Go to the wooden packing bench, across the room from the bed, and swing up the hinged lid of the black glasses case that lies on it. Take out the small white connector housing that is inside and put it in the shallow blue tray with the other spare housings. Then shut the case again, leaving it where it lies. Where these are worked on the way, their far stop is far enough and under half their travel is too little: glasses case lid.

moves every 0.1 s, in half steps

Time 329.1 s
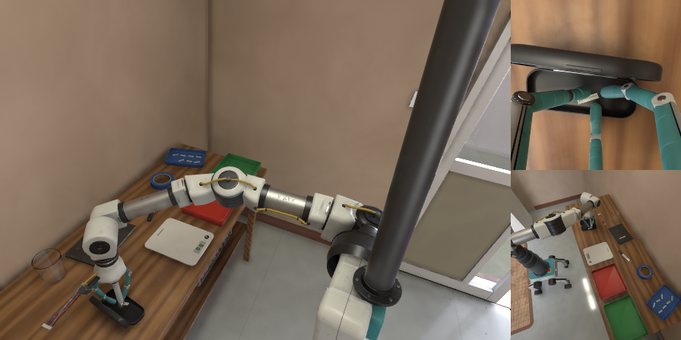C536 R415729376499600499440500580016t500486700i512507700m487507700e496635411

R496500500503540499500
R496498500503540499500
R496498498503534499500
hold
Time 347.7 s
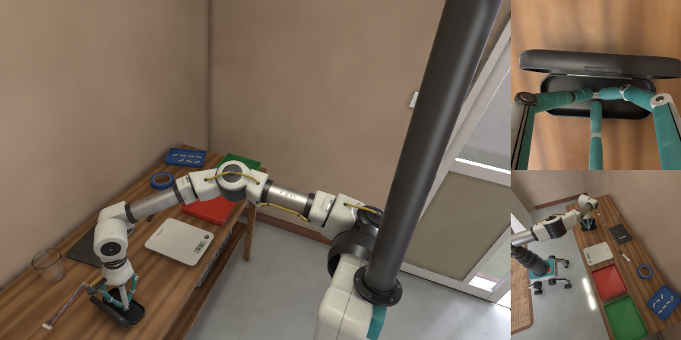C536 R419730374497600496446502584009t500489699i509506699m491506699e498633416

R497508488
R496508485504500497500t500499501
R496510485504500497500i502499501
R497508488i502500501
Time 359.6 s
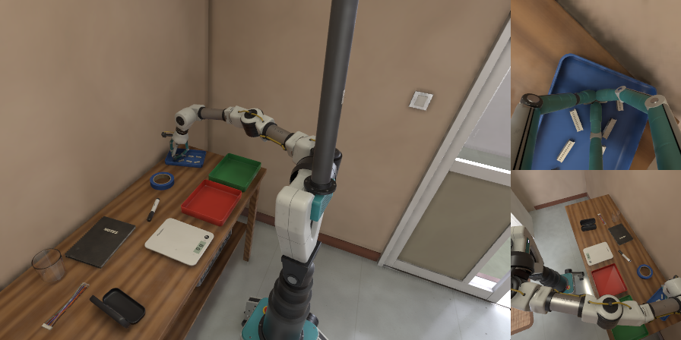C536 R413731584473594522519483597002t500495699i505503699m490506699e513643531

Rt500495500i503502499m501500499
Rt500491500i508505500m497501500
Rt500490501m496501501
Rt500491501i507505501m495502501
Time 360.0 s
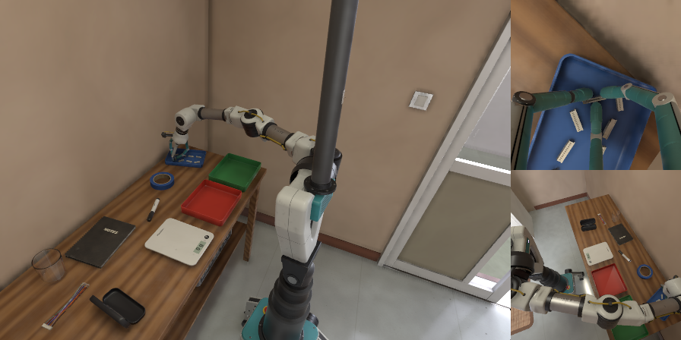C536 R413731584473594522519483597014t500487699i512507699m489507699e513643531

R504496495t500493501i502502500
R503482495t500494501i501500500m496502501
R504464495t500492501i502501500m493503501
R504438495t500487501i507504500m490505500
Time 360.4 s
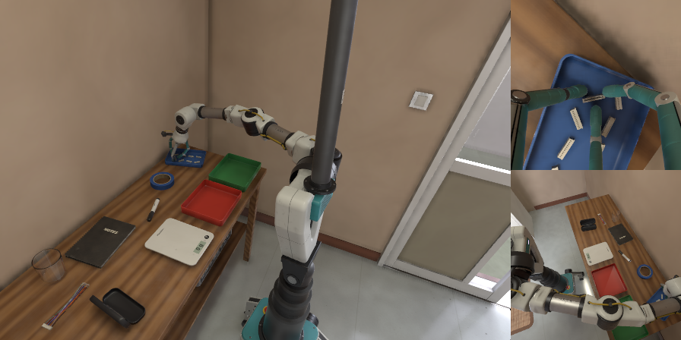C536 R413728583473594522519483597026t500479700i515509699m483510700e514642532

R505416494t500489500i511506500m490506500
R509394491t500494500
R511386490m497502500e515438510
R511410490t500501500i501501500e508450506
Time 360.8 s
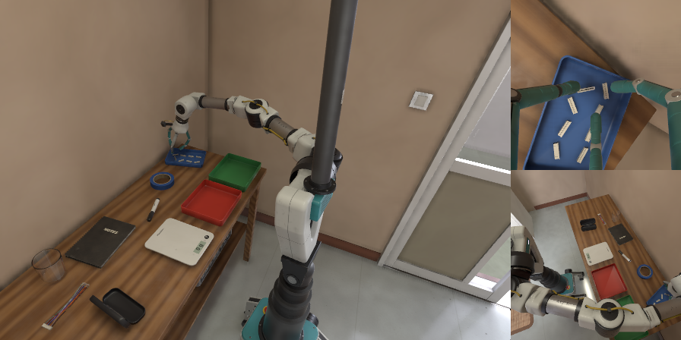C536 R414713583473594522519483597046t500470700i525514699m475515700e517633534

R506444492
hold
R502492496
hold
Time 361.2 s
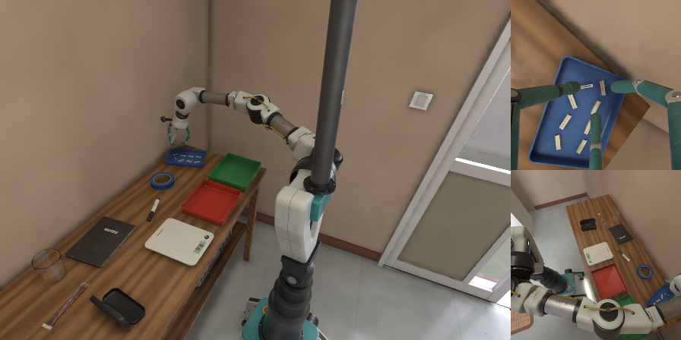C536 R415709582473594522519483597045t500471700i525514699m475515700e518628534

hold
hold
R504480460501500507500t500495500i505503500m496503500
R505462420504502515500t500489500i510505500m491505500
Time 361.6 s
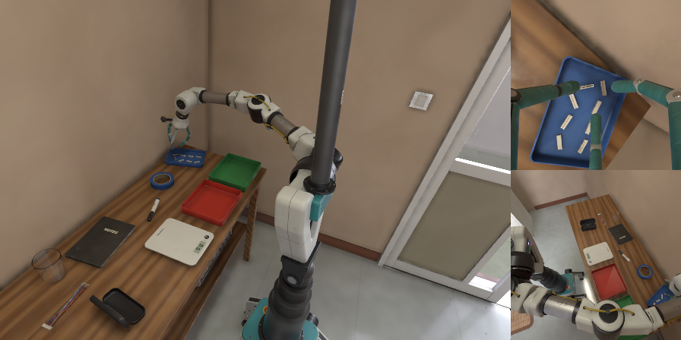C536 R415708580472593522519483597051t500468700i527516699m473516700e519628535

R509444384505502522500t500484500i514508500m487508500
R510440367505504527500t500483500i515509500m485508500
R511444361504504529500t500483500i515509500m484509500
R509450360502504528500t500483500i515509500m484509500
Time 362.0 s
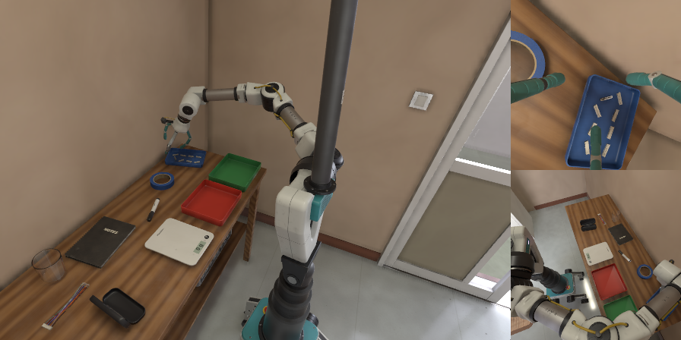C536 R415700564461589526523482596088t500449700i544525700m457525700e531616540

R508456358502504528500t500483500i515509500m484509500
R508462358501502525500t500483500i515509500m485509500e521448492
R508468358496502522500t500483500i515509500m485509500e512452488
R507472359491502518500t500488500i512506500m489507500
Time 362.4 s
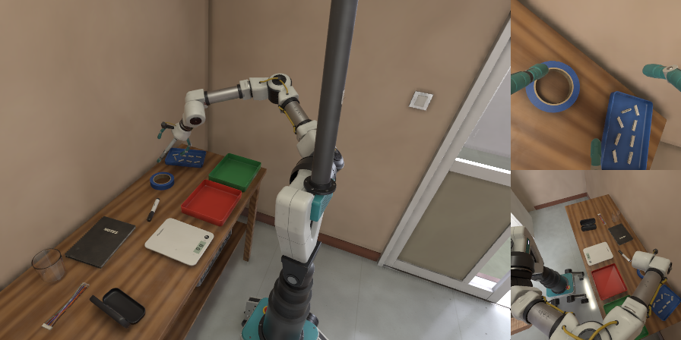C536 R415693542449582528527485595134t500426700i563537700m437537700e536606539

R507474359486502515500m493504499
R506476359482500514500
R506478359482500514500
R507480359482500514500e485480484
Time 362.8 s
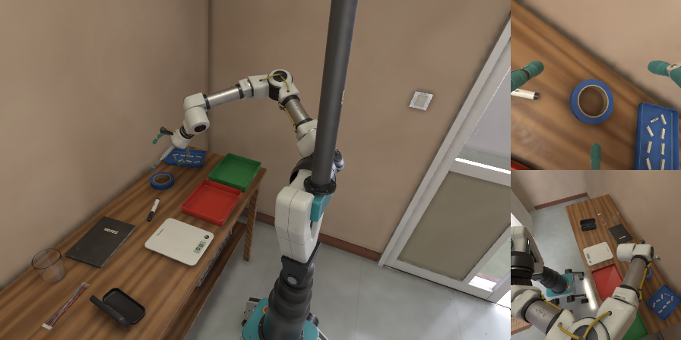C536 R416689517442579521529496596148t500420700i570540700m430541699e535602537

R507480357482500514500
R507482355482500514500
R507484355482500514500
R507488357482500514500
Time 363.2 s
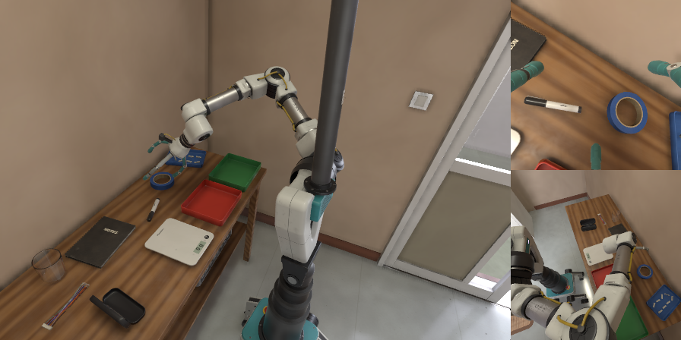C536 R416687495436575514529507595148t500420700i570540700m430541699e531598533

R507490357482502514500e458490471
R507492357483502512500e450492465
R505494356481502507500e443492457
R503496355480500499500e440494454
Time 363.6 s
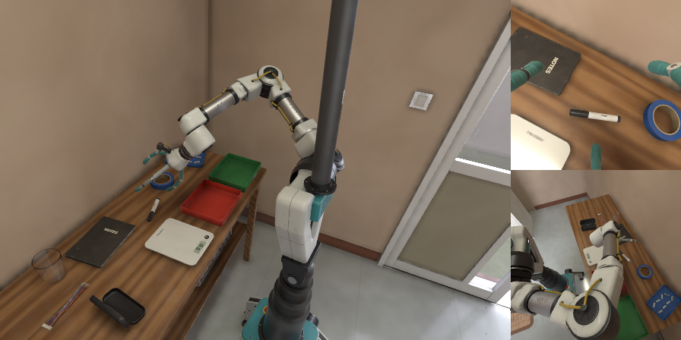C536 R417685472432573507529518594148t500420700i570540700m430541699e523596527

R501500354481502489500
R502502352481502480500
R500506352479502474500
R500508352478502472500
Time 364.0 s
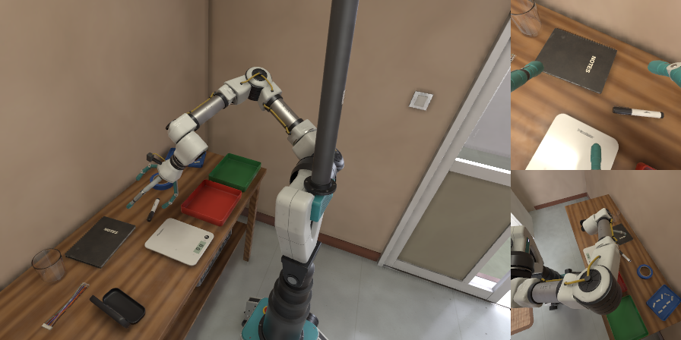C536 R417687449439580500533525591148t500420700i570540700m430541699e511596517

R499512353478500472500e426524431
R499514353478500472500
R498516355478500472500
R499518360478502472500
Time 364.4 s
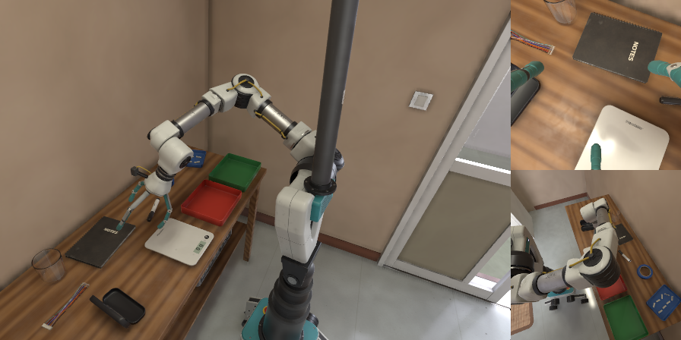C536 R418689429451587492537529588148t500420700i570540700m430541699e499600506

R499520369480502473500
R499522373482502473500
R501524378485500475500
R501526383491500478500
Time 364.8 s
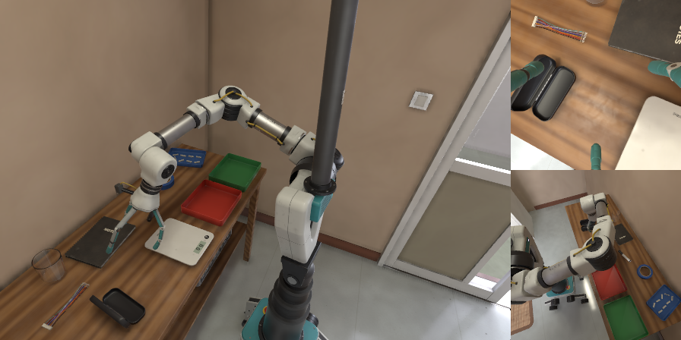C536 R418694406466592483543532584148t500420700i570540700m430541699e489607494

R499528386494500480500
R499532391496500480500
R499536395496498480500
R499540400496498480500
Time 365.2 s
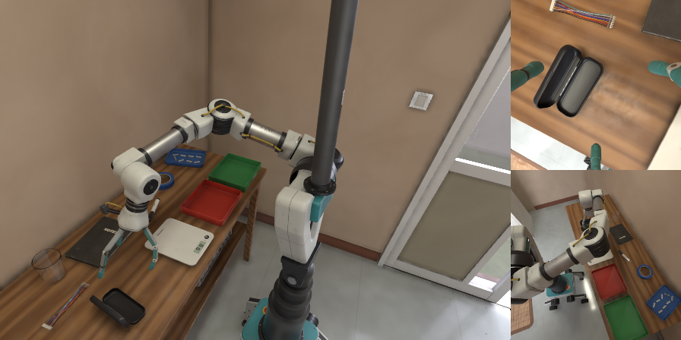C536 R418699389477595480546528584148t500420700i570540700m430541699e482614480

R499542404497498479500
R499542411496500480500
R501532434498500486500
R501518461
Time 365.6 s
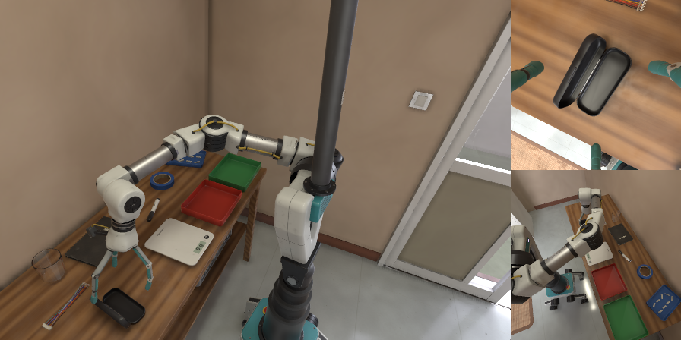C536 R419706376487597479549525584148t500420700i570540700m430541699e478623466

hold
hold
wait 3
R502498501
R503498504
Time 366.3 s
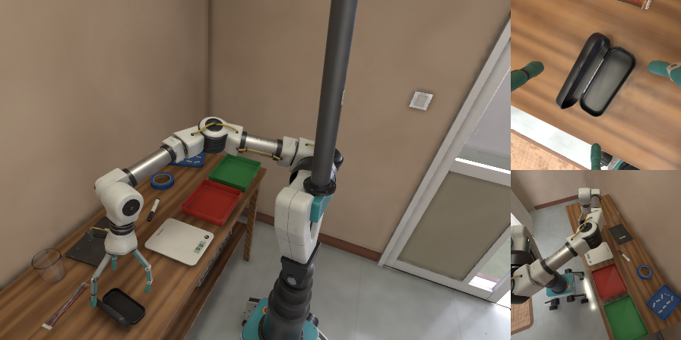C536 R419706375487597479549525584148t500420700i570540700m430541699e477624464

hold
hold
hold
hold
R500530496
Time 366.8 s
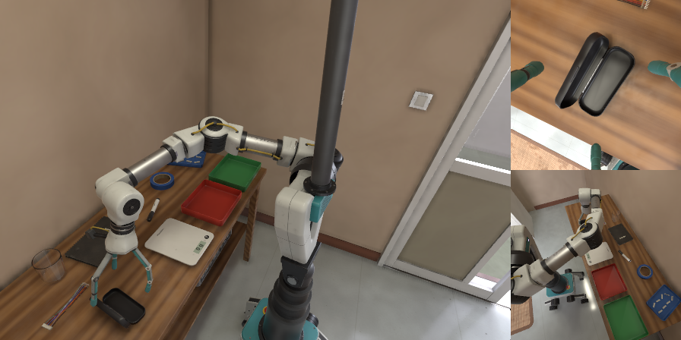C536 R419706375487597479549525584148t500420700i570540700m430541699e477624464

R500560491
R499582488
R498584490
R499578493
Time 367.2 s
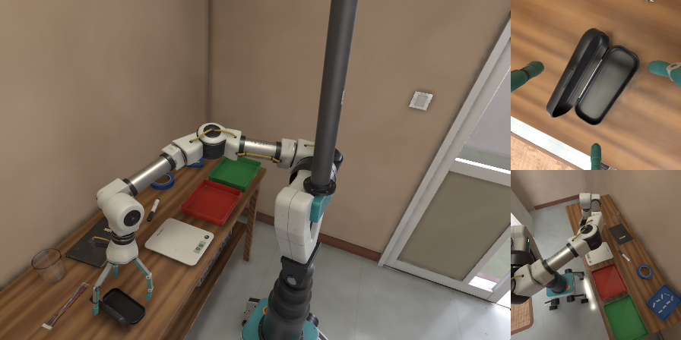C536 R419717374488597479549524584148t500420700i570540700m430541699e477630462

R499570497t500501499i498500499m503498500
R501558498t500503499i496498499m505497500e498532495
R503546499497500501500t500504500i496498500e498524499
R504528502494500504500t500506500i495497500m505497500
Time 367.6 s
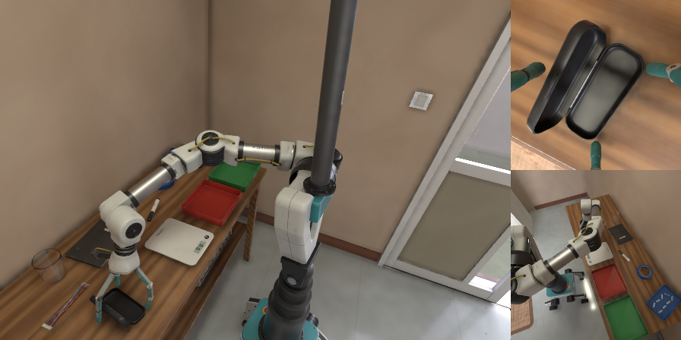C536 R418727374487597479549525584140t500423699i566538699m434538699e476635461

R505512504490500506500t500506500i495497500m505497500
R507502508485500508500t500505500i495497500m505497500
R508496511479500512500t500500501i495497500m505497500
R510494511476500513500t500499500i495497500m505497500
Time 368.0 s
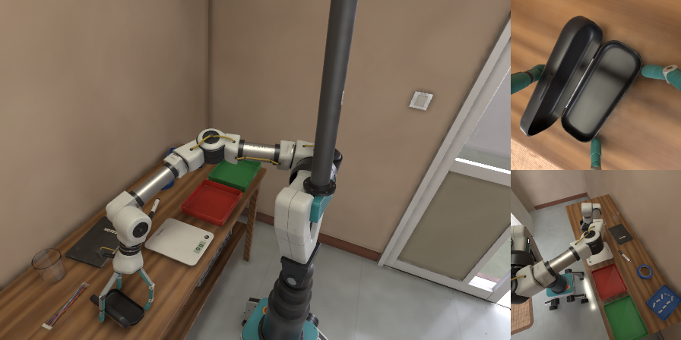C536 R419728374485595474548531582130t500428699i562536699m439536699e477636467

R511494514476500513500t500505500i495497501m506496501
R509494513478500514500t500514500i487493501m513492501
R509496513479500512500t500521500i479487500m522487500
R508498511481500511500t500518500i479488499m521488499
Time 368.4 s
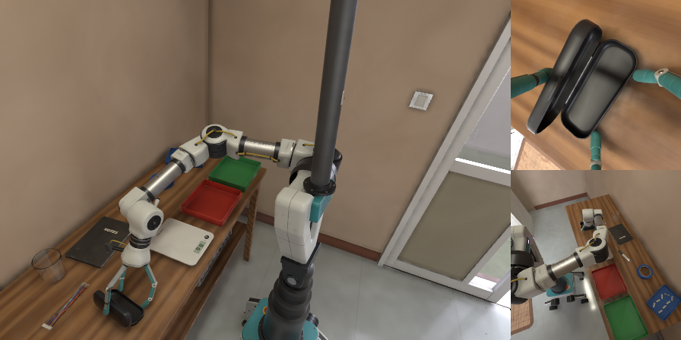C536 R419727376477589461545546577099t500440700i547528700m453527700e479638479

R509498509482500509500t500521498i478487497m522487497
R507500508484500510500t500511499i492495499m507496499
R507500508485500508500t500502500i502501501m497502501
R507500508485500508500t500499501i508504502
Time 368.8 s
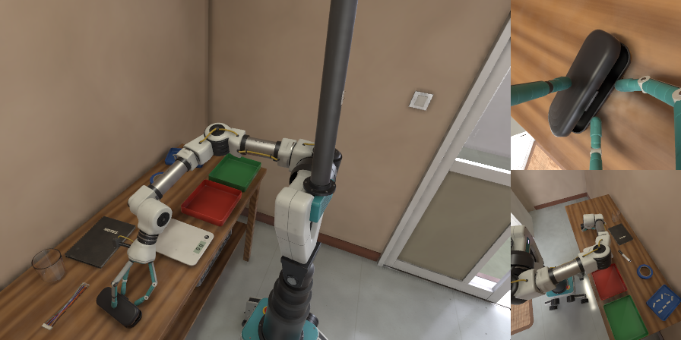C536 R420727377472584453542555572064t500457699i531518698m469518698e481640486

R507500508485500508500m494503501
R509500513t500496500i507504500m493504500
R514500518t500490500i510506500m489506500
R516498523500500500500t500485500i513508500m486508500
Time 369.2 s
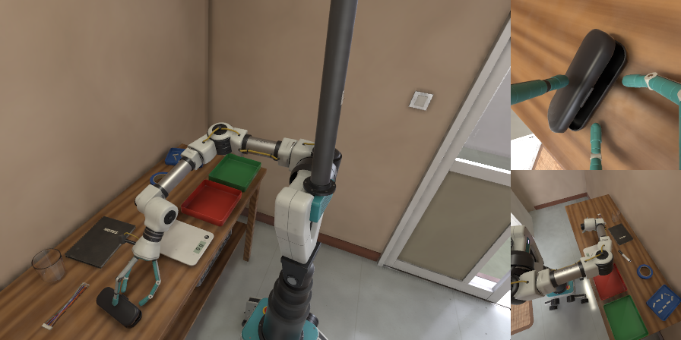C536 R421727379469579447540561568083t500452699i541524700m459524699e483642492

R517498524505500498500i510506500
R517500526512500494500m495503500
R517500524518498491500
R516500521522500486500
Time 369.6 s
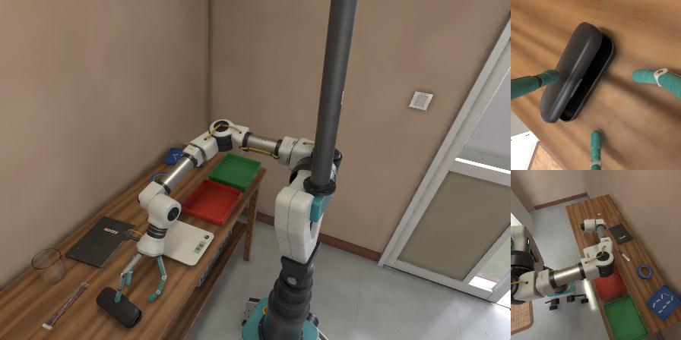C536 R424727383471582451542557571104t500441699i551529700m449529699e484640494

R513500519525500485500
R510500511519500487500
hold
hold
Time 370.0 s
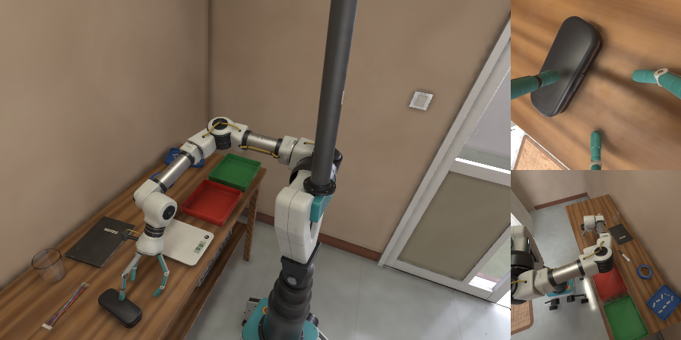C536 R426728386477589460545546576105t500441699i551529700m449529699e482636490

hold
R501498498
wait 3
R499500497
hold
hold
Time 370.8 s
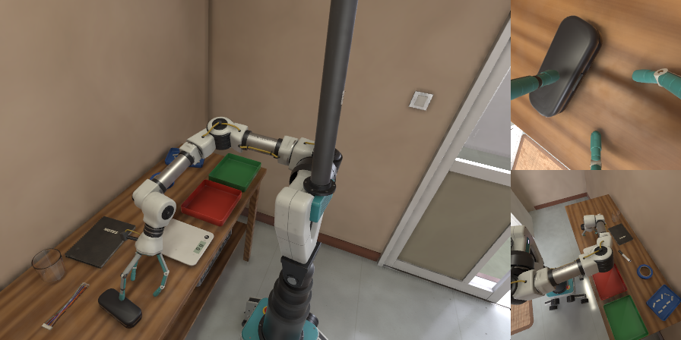C536 R426728386477589461545546577105t500441699i551529700m449529699e482636490

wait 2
R504484502t500497500i502501500m498501500
R506468505
R509450509t500498500i502501500m498501500
R510440511
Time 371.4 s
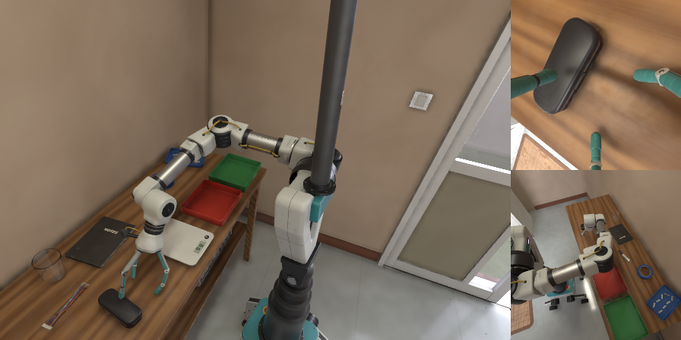C536 R426725387477589460545546577109t500439699i552530700m448530700e483634491

R509432513
R509422513
R510412516
R513404515e519444525
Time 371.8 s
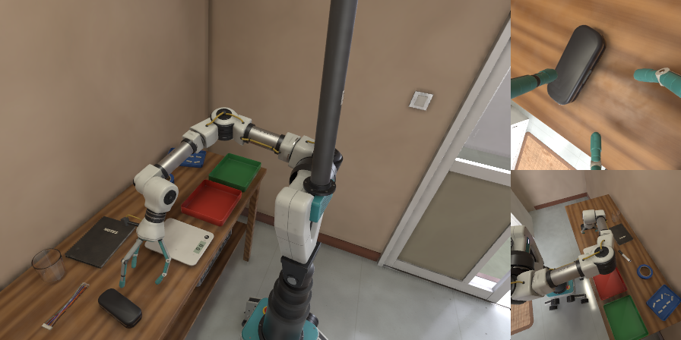C536 R428713390477589460545546577109t500439699i553531700m447531700e485627495

R513392519
R514392518
R511416514
hold
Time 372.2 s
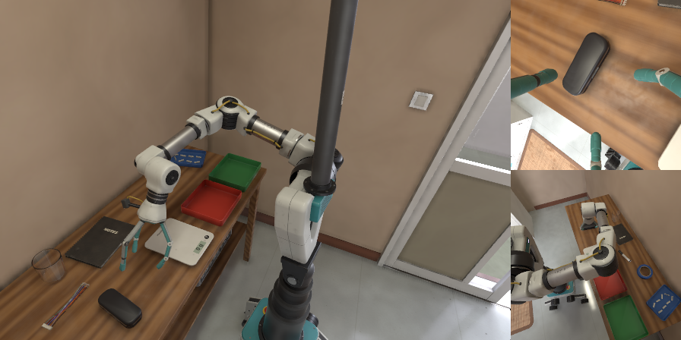C536 R429697393477589461545546577109t500439699i553531700m447531700e488618498

hold
hold
hold
hold
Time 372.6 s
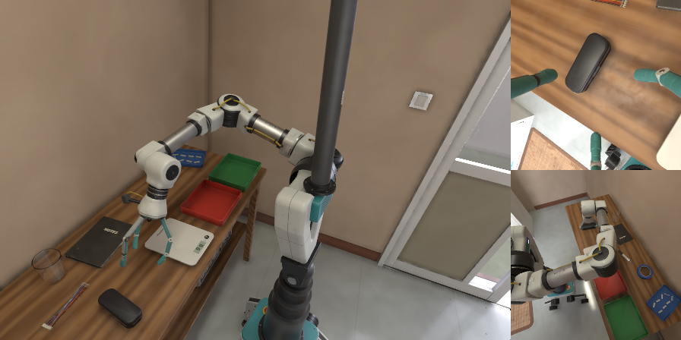C536 R430695393477589461545546577109t500439699i553531700m447531700e489617499

hold
hold
hold
R502498496
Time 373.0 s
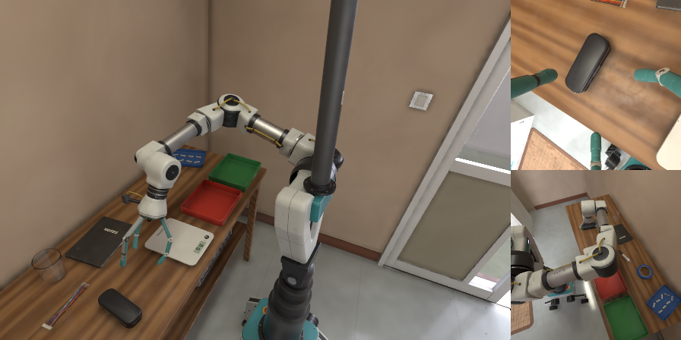C536 R430695393477589461545546577109t500439699i553531700m447531700e489617499

hold
hold
hold
hold
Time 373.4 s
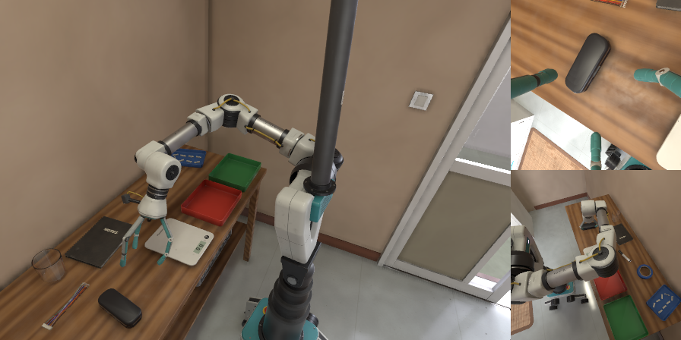C536 R430695393477589461545546577109t500439699i553531700m447531700e489617499

done
